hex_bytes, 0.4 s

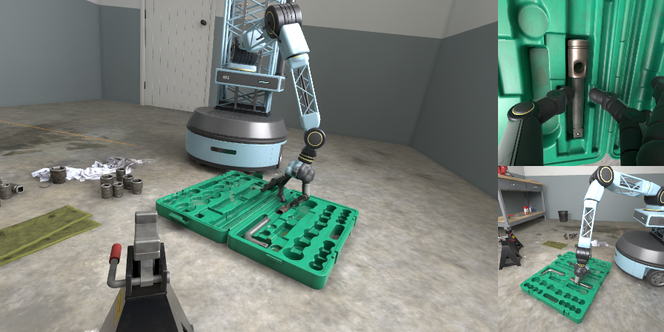R 224 472 1061, -21 98 -7, -84 -15 52, 22, tips 0 -22 174, 30 112 166, 0 23 178, -30 113 167. Camera 528, 4 31 95, 99 -12 0

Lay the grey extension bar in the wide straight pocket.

84984162C800800800B6980077F80980088979E80084880180087F79D
